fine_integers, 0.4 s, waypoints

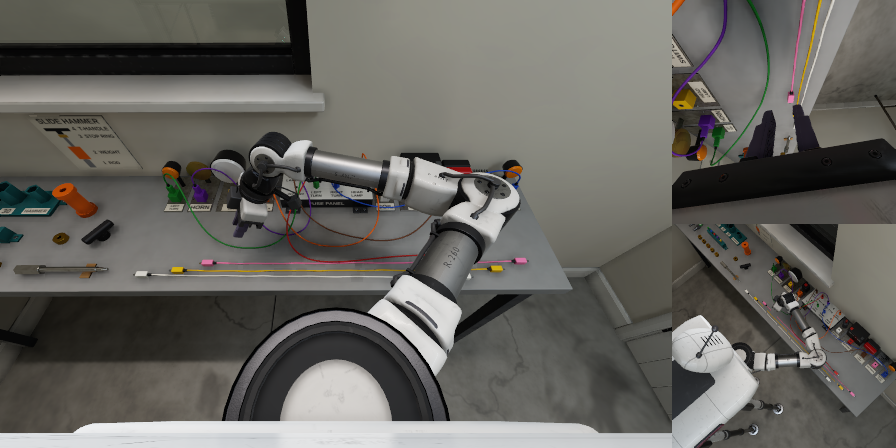R 603 226 924, -11 50 -86, -97 -25 -1, 24. Base. Head 0 55. Camera 242 0 1449, 57 0 -82, 0 -100 0
60257,22600,92354,-21714,16777,5821,2356,0,0,0,1,9591

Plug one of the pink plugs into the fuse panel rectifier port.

56801,27014,86661,-17186,16523,8188,2356,1,-15,1,-21,9586
